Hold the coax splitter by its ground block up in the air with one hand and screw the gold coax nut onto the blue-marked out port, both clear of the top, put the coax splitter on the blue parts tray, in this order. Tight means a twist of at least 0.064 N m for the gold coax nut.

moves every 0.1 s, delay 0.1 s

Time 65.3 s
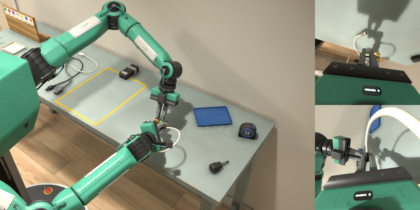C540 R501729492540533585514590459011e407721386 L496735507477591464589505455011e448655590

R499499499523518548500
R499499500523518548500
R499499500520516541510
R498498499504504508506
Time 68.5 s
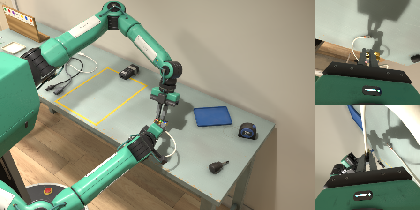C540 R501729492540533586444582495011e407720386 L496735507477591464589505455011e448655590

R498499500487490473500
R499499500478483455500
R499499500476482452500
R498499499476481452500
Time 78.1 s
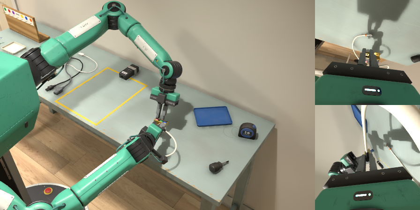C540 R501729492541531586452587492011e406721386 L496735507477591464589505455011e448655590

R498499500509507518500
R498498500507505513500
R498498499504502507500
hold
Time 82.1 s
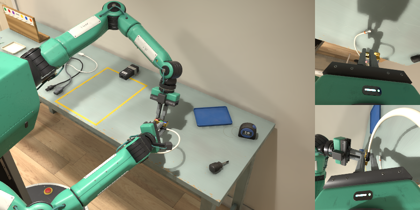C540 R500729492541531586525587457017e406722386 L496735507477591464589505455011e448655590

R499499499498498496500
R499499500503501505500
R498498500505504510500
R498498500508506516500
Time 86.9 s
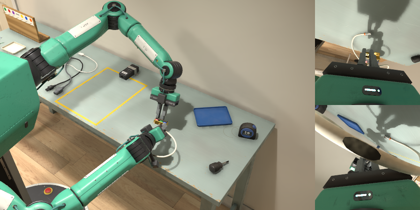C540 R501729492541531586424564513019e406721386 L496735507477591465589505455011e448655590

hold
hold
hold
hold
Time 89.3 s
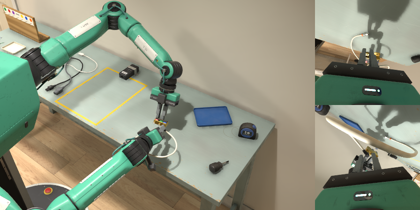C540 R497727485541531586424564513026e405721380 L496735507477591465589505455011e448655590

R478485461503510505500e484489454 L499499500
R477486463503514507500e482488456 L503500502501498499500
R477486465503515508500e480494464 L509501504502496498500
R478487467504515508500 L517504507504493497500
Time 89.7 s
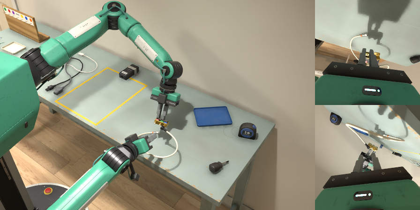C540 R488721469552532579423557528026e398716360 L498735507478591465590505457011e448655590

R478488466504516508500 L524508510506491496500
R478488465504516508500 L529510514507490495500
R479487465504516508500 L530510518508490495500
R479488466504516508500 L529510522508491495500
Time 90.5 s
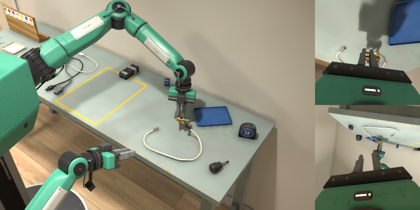C540 R473712442574538556433536564026e378727346 L521744522494598481597501475011e454651582

R497498497 L529502521503510497500
L529502520503512498500e516500478
L528501518502513498500e517499475
L525499513502513498500e516501476
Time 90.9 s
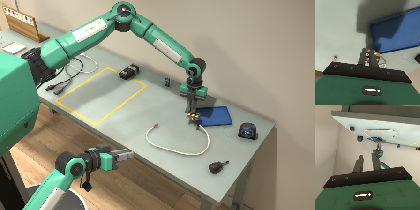C540 R472712441574539555433536565026e377726345 L534746532494599486592500461011e459650575

L521499509501512499500e514505478
L519498507501511499500e513506479
L517499507501510499500e513505478
R499499500500501500500 L514499505501509499500e512503478
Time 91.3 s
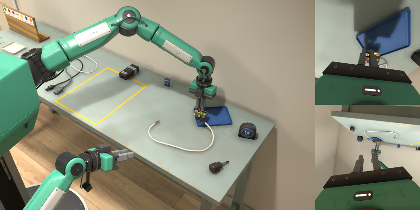C540 R472712441574539555433536565026e377726345 L543746536493599488584499445011e465651567

L511498504501506499500e510500479
R498499500500500500500 L505498502500503499500e507500486
L501497500
hold
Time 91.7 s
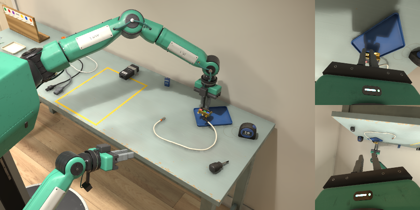C540 R472712441575539554434536566026e377727345 L548747537493599489579499439011e469651560

hold
hold
hold
L498498500
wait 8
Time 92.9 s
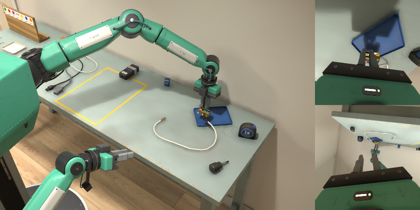C540 R472712441575539554434536566026e377727345 L548746538493599489579499439011e468650560

hold
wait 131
L498500498498499502500e505501488
L498502497496498503500e509498478
R499499499 L498503496496498504500e511495467
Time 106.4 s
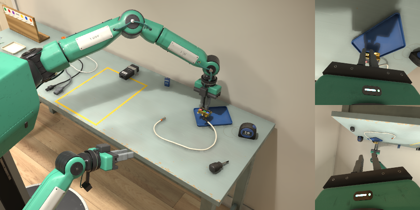C540 R472712441575539554434536566026e377727345 L547747537491599487580499440011e469650558

L499500497497499502500e511493465
L501498498
L500497499
L498498501500499500500
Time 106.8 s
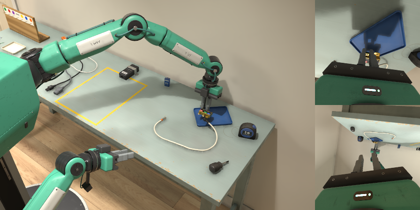C540 R472712441575539554434536566026e377726345 L548748536489598483581499441011e472647547

hold
hold
hold
hold
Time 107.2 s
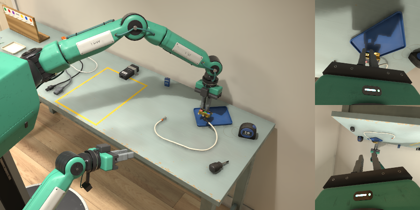C540 R472712441575539554434536566026e377727345 L548748537489598483581499442011e472647548

hold
L499499499
R499500500 L499500499
R499501500 L498500499
R498502500e501503500 L498501500e502506495
R498502499 L498501500
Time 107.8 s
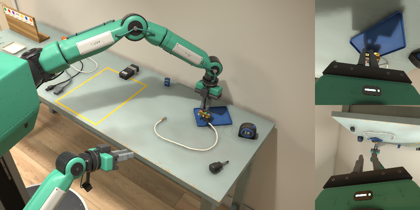C540 R472712441575539554434536566026e377727345 L548748536489598483581499442011e472647547

R499502499 L499501500
R499502500e501503500 L499501499e502508498
R498504500e501505500 L498503500
R498504500e501505500 L498503500
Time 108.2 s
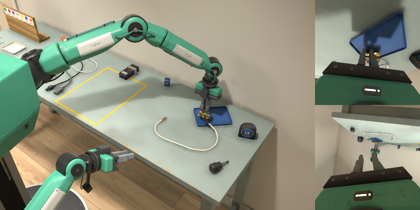C540 R472714441575539554434536566026e377728345 L548750537489598483581499442011e472648547

R499503499e501504500 L499502499
R499504500e501505501 L499503499
R499504499e500505501 L499503499
R498504500e500505500 L498503500
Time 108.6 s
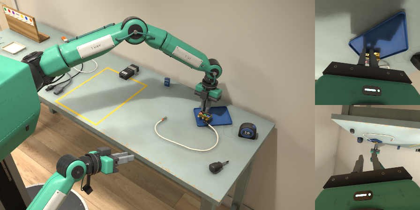C540 R472716441575539554434536566026e377730345 L548752537489598483581500442011e472651547

R498504500e501505500 L498503500
R499504500e501505500 L498503500
R499504499e501504500 L499503499
R499504499e500504500 L499503499
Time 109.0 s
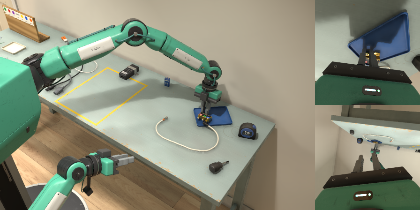C540 R472718441575539554434536566026e377733345 L548754537489598483581499442011e472653547

R498503500e500504500 L499503500
R498503500e501504501 L499502500
R498503500e501504501 L498502500
R499497500e501498500 L498498500e502502498
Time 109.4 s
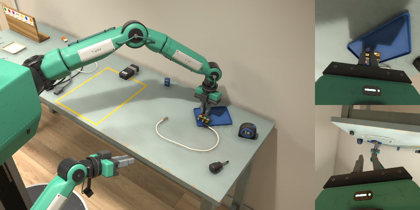C540 R472720441575539554434536566026e377734345 L548755537489598483581499442011e472655547

hold
hold
hold
R499499499 L499498499
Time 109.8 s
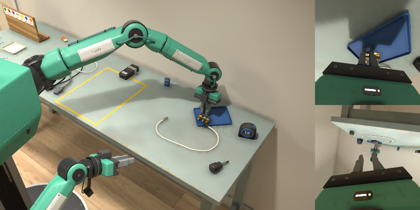C540 R472720441574539554434536566026e377734345 L548755537489598483581499442011e472654547

hold
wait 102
L497498498
L495498496
L492498493
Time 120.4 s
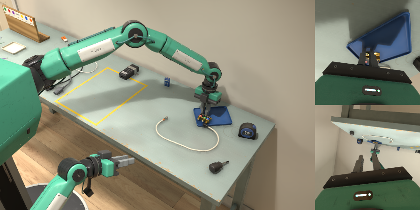C540 R472720441575539554434536566026e377734345 L547755536489598483581499442011e472654547

L490498490
L489499489
L489499489e499496500
L489499489e499498503
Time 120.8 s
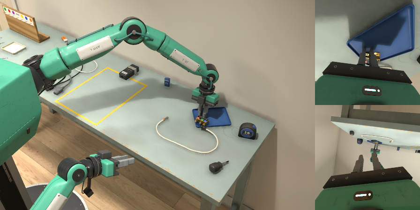C540 R472720441575539554434536566026e377734345 L544755532489598483581499442011e471651547

L489498489e498497503
L491498491e500499501
L494498494
hold
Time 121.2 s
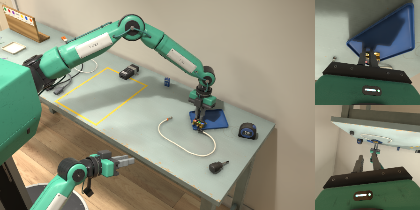C540 R472720441575539554434536566026e377734345 L540755528489598483581499442011e470648548

hold
hold
hold
hold
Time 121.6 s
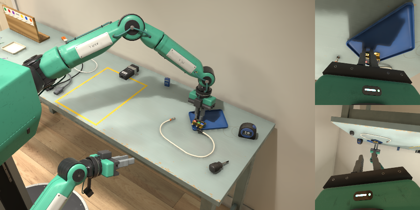C540 R472720441575539554434536566026e377734345 L540755528489598483581499442011e470648548

hold
hold
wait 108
L498498498
L497498497
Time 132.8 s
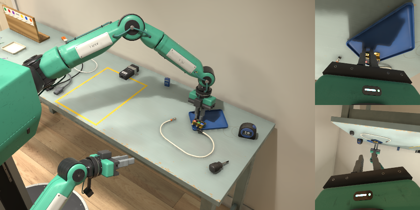C540 R472720441575539554434536566026e377734345 L540755528489598483581499442011e470648548

L495498496
L494499495
L495499495
L497498497
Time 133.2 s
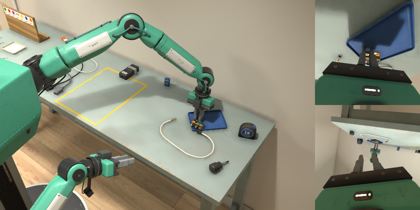C540 R472720441575539554434536566026e377734345 L539755526489598483581499442011e469647548

L498498498
hold
L498498500500497500500
L498498502500493500500
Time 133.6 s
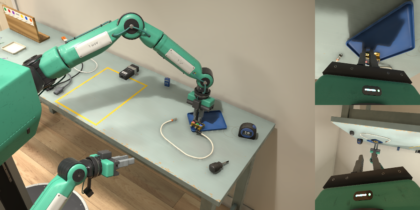C540 R472720441575539554434536566026e377734345 L538755526489598483581499442011e469646548

L499498503500492500500
L499498503499492500500
Le500504504
L499499500500498500511
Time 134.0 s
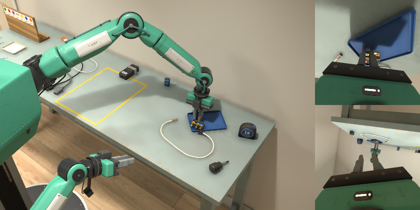C540 R472720441575539554434536566026e377734345 L538755527490598482587500451011e469646549

L499499500
hold
hold
L498497500
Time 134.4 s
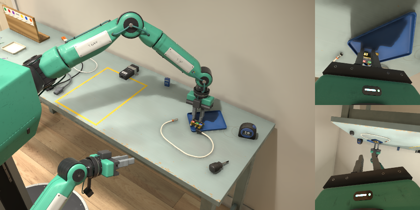C540 R472720441575539554434536566026e377734345 L538755527490598482588500452022e469646550

L498494500
L498489499
L497482500501501499500
L494477500502503498500e492487506
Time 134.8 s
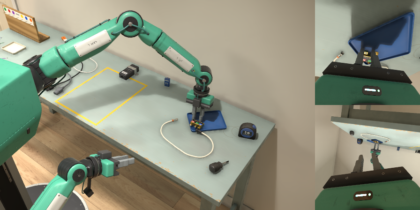C540 R472720441574539554434536566026e377734345 L538753527491598482588500452022e468645550

L487479501505506495500e488482511
L480486501507509493500e485479512
L477490501509511491500e485479509
L476493501509512491500e485480507
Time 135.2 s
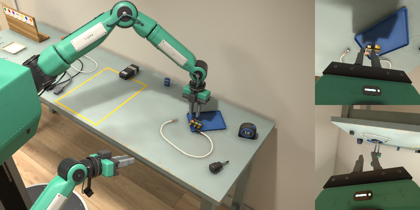C540 R472720441575539554434536566026e377734345 L534746527496599489583497445022e462636555

L476494501509512491500e486481504
L477495500509512491500e487481501
L477497500510512491500e489482498
L476499501510512491500e490483494
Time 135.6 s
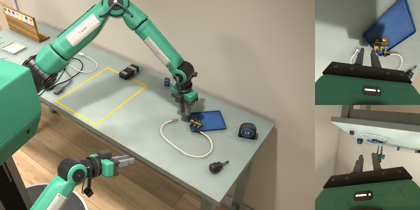C540 R472720441574539554434536566026e377734345 L524744528509600501571495430022e455627557

L476501500509512490500e491482489
L477501500509512490500e493482483
L477501500509512491500e495484479
L477502500509512492500e497487480
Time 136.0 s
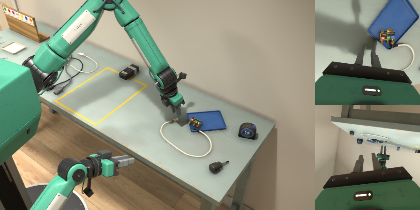C540 R472720441574539554434536566026e377734345 L515744528525596512557496418022e451619553

L481502500507509494500e499493488
L487501500505506495500e500498496
Le501501499
L497499500501501499500
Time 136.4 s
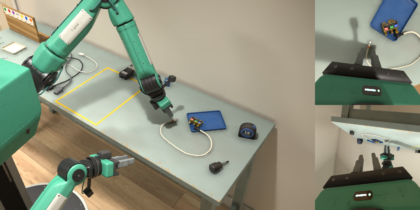C540 R472720441575539554434536566026e378734345 L507745528536592517545500411022e449615548

hold
hold
L502502500500502500503e504506505
L506506501500505500500e506512512
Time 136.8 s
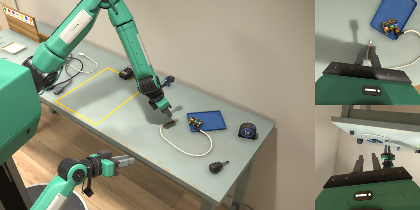C540 R472720441575539554434536566026e378734345 L507745528537591518544500410022e449615548

L509510502500507500500e509519519
L511513502500508500500e509523522
L510511501500507500500e508521519
L507508501500506500500e506516514
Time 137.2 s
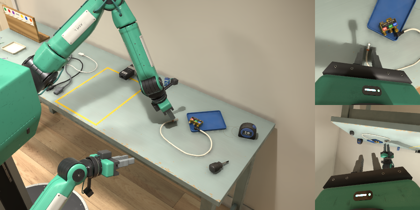C540 R472720441575539554434536566026e378734345 L511750528538591514535500406025e452621555

Le503508507
hold
hold
hold
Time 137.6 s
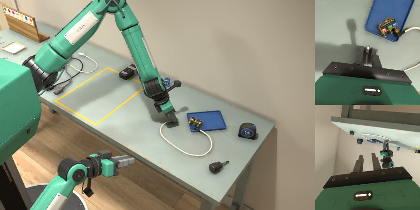C540 R472720441575539554434536566026e377734345 L513752529538592512530500405025e453625560

L499500499
L499501499500499500500e504506501
L499503498500497500500e504509505
L499504498e504511507
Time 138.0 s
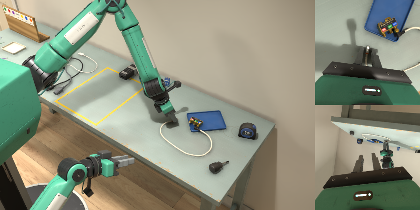C540 R472720441575539554434536566026e377734345 L513753529538592512531500405025e453626560

L499504499e504512508
L499503500
L498502500
L499501500
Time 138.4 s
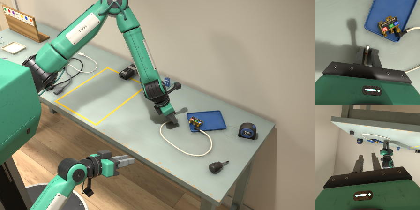C540 R472720441575539554434536566026e377734345 L513755528538592513533500406025e454630563

L499501500
L499501500
L499501499
L499502499
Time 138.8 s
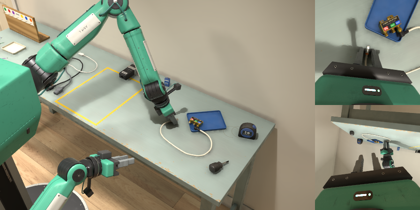C540 R472720441575539554434536566026e377734345 L513756528538592513533500406025e454631563

L499499500
hold
hold
hold
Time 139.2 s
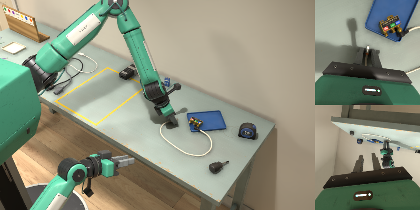C540 R472720441575539554434536566026e377734345 L513756528538592513533500406025e454631563

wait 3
L499498499500499499483
hold
L499499500500500500500
hold
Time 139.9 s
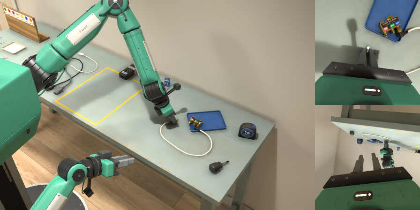C540 R472720441575539554434536566026e377734345 L513756528539591514534500406009e454631563

hold
L499499500500500500497
L499499500500500500505
hold
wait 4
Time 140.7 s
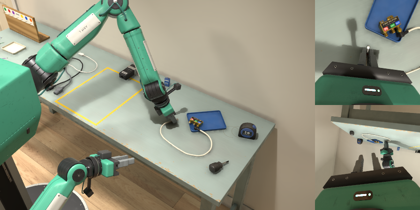C540 R472720441575539554434536566026e377734345 L513756528538591513533500406009e454631563

L496498497500498500500
L492498495500496500500
L487497491500494500500e502505503
L482497487500492500500e502510508
L479498485500490500500e505508500
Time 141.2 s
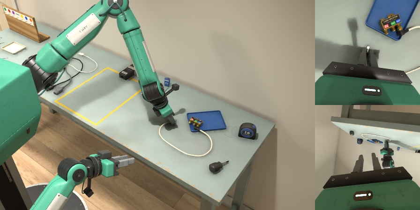C540 R472720441575539554434536566026e377734345 L510755526537591515538500408009e455631564

L477500484500488500500
L476500482500488500500
L475500482500488500500e509506491
L475499483500488500500e509511496
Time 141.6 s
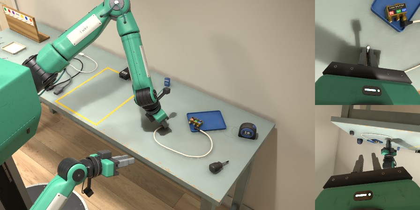C540 R472720441575539554434536566026e377734345 L502755519535591522553500415009e457633561

L478499485499488500500e508509493
L486500489499491500500e507504490
L495500495500495500500e505502492
L503500501
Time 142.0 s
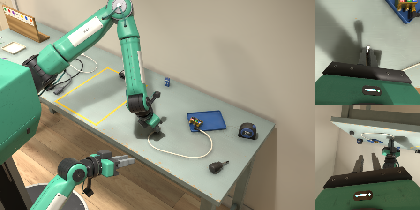C540 R472720441574539554434536566026e377734345 L493755513531591527566499425009e460636559

L507500504500499500500
L508500505
L506500504
L503500503
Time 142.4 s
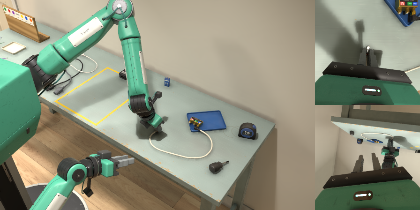C540 R472720441575539554434536566026e377734345 L496755514530591527568500426009e460636559

hold
hold
hold
L499499500
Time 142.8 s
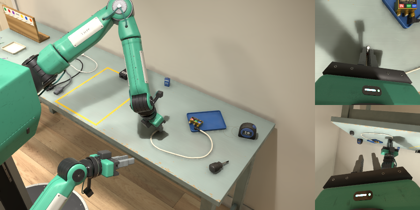C540 R472720441575539554434536566026e377734345 L497755515530591527568500426009e460636560

hold
hold
hold
L499499500500500500519
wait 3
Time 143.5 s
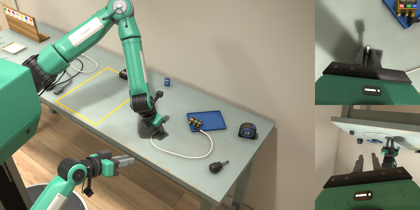C540 R472720441575539554434536566026e377734345 L497755515530591527568500426028e460636560

hold
hold
L499497500
L499494500
L499489499
